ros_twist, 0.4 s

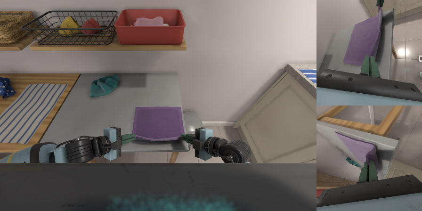R 356 -117 59, 52 61 -60, -76 0 -65, 3. L 355 116 65, 50 -62 -60, -77 0 -64, 3. Base. Head 0 52. Camera 130 0 581, 62 0 -79, 0 -100 0

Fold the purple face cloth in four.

right_twist: {linear: {x: 0.044, y: -0.001, z: 0.035}, angular: {x: 0.01, y: 0.30, z: 0.00}}
right_gripper: {position: 0.000}
left_twist: {linear: {x: 0.044, y: 0.000, z: 0.037}, angular: {x: 0.00, y: 0.32, z: 0.01}}
left_gripper: {position: 0.000}
cmd_vel: {linear: {x: 0.000, y: 0.000}, angular: {z: 0.000}}
head: {pan: 0.00, tilt: 0.00}
